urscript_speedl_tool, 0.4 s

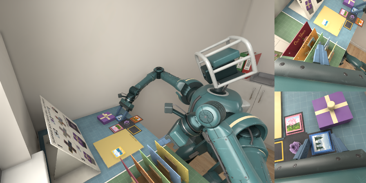R -110 605 866, -48 80 -37, -63 -1 78, 64. L 99 379 390, -49 81 33, 56 1 83, 0. Base. Camera 624, 1 42 91, 100 -3 0

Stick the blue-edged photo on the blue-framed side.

speedl(in_tool([0.016, 0.001, -0.021, 0.00, 0.00, 0.00]), a=5) # right
rq_move(106) # right
speedl(in_tool([0.000, 0.000, 0.000, 0.00, 0.00, 0.00]), a=5) # left
rq_move(255) # left
set_base([0.000, 0.000, 0.000])
